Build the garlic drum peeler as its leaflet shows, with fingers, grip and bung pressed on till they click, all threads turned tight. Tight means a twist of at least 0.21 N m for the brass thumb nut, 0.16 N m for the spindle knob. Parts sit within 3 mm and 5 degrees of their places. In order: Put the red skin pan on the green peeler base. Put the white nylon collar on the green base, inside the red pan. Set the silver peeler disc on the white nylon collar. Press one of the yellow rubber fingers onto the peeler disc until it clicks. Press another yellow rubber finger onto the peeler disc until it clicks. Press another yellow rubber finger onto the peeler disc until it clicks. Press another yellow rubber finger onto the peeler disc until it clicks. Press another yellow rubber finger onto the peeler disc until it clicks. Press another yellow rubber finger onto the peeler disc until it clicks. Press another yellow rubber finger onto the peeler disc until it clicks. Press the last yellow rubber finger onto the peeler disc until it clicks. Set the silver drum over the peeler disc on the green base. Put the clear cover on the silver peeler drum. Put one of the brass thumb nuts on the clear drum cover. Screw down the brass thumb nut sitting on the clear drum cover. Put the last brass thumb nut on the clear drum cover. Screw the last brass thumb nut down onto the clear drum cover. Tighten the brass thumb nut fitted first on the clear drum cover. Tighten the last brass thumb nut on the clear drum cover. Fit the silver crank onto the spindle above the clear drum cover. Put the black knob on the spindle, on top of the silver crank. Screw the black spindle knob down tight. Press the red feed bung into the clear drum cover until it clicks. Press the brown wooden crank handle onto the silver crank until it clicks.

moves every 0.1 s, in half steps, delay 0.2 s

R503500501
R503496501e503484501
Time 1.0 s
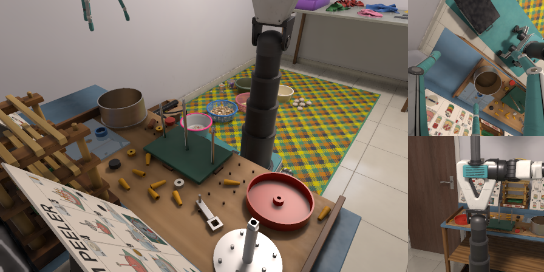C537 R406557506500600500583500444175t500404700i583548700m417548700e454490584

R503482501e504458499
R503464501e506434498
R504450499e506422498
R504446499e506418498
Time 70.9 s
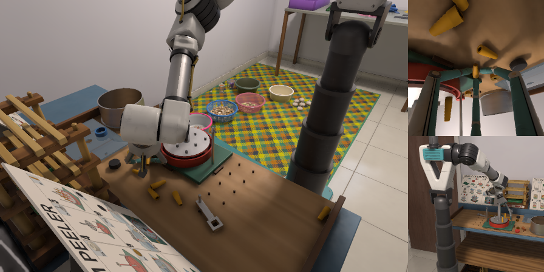C537 R456634398484581556414460532021t500484699i515508699m486508700e500537434

R501508501t500504498i495496498m508496497
Rt500505498i492494497m510495496
Ri493495497
hold
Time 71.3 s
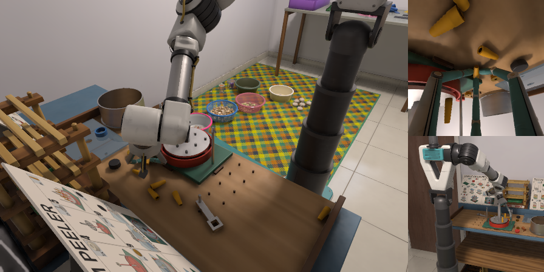C537 R456634398483581556414460532015t500487699i512508699m487508700e500537434

Rm508495497
hold
Rt500505498
hold
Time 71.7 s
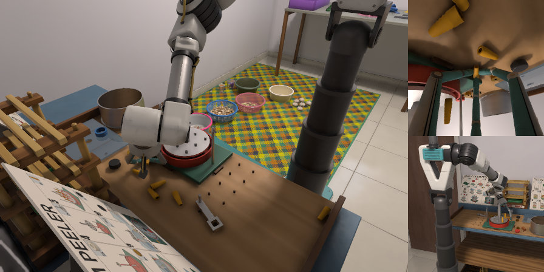C537 R456634398483581556414460532013t500488699i511508699m488507699e500537433

hold
R503500500
R503492500499500499500i495494498
R504476502497498497500
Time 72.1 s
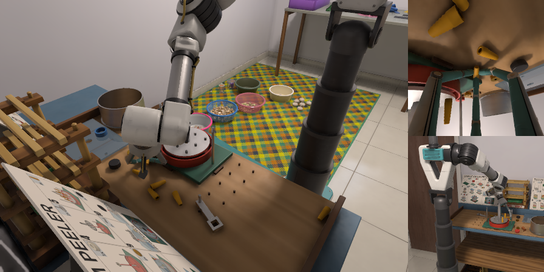C537 R456634398483581556414460532013t500488698i511508699m488507698e500537433

R504458502495494491500i495493498m505497499
R510432505487482479500t500506498i493492497m501499500e444460575
R515406508478468463500t500507498i491491496e429444607
R522380512464452449500t500508498i490490496m502499500e420428642
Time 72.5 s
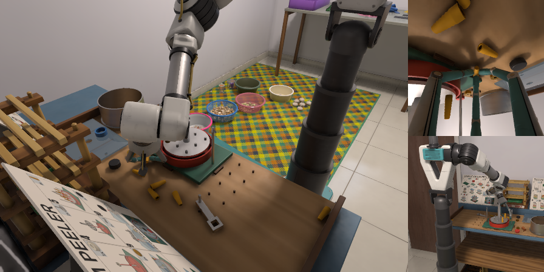C537 R456632398484582555413462532009t500488698i511507699m493504697e498536437

R527362518454438439500t500509497i490489495m504498499e426418660
R530352519445428439500t500510497i490489495e440410670
R533356522438422440500i490488495e456410663
R534382526436424444500i490488494
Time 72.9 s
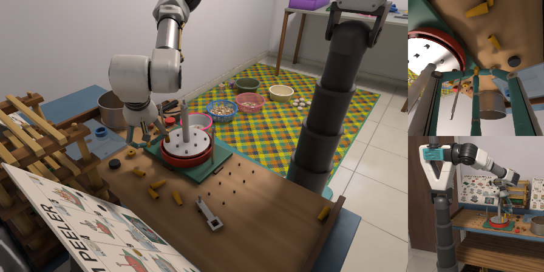C537 R459615398494592538402488514008t500489698i510507699m494504697e486526457

R536422535436428444500i489487494m502498499
R540488547439438444500
R539548559444450443500
R540594566449460443500t501509497m501499500
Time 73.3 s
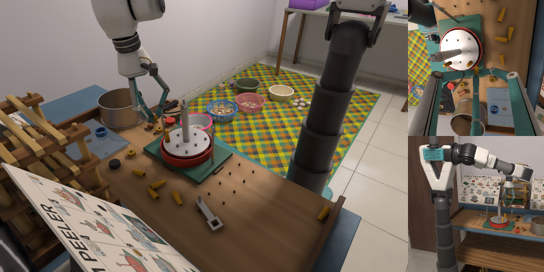C537 R466596400516599506406517470007t500489698i510506699m494503697e481513483

R536610567453468448500
R530596554461476460500t501506498i493490496m497501501
R523572538472484472500t501506498
R514540522484490485500t501507498m498501501
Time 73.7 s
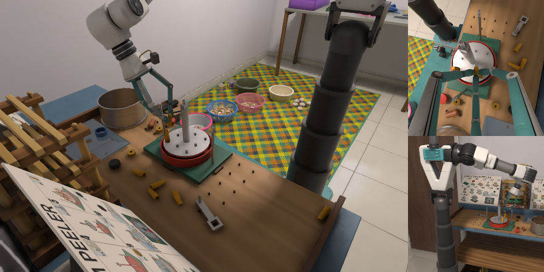C537 R474606409547587486426530440007t500489698i510506699m494503697e484514495

Rt500505499i494494498m503499499
Rt500503499i496496498m502499499
R504502502
Ri496495498m499501501
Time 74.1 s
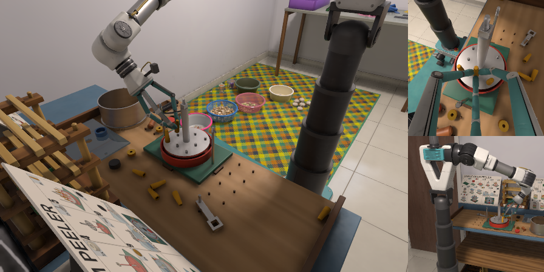C537 R477614413559578479434531431009t500489699i511506699m492504698e486519495

hold
R503502500500500500500i495495498m501500500
R501504501497500497500
R501508501495500494500
R500510503492500491500i496495498m499501500
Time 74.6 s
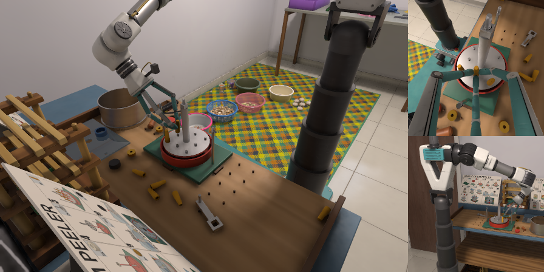C537 R478614414559578479435531431009t500488699i511507699m493504698e486519495

R500516503492500491500
R500520503495500491500i495495498m501499499
R501522501
R503520500
